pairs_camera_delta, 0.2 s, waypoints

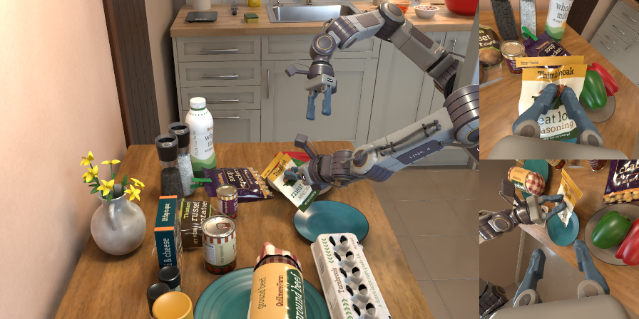R 203 -122 1159, -10 98 -20, -52 12 84, 45. L 132 34 1115, -55 11 83, 75 -39 54, 8. Base. Camera 725, -2 -86 -50

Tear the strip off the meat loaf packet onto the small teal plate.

R: position x=-9 y=+7 z=-7 rotation rx=-0.1 ry=+0.0 rz=+0.2 | L: position x=+34 y=-12 z=+0 rotation rx=+8.0 ry=+2.2 rz=+10.2 grip=+1
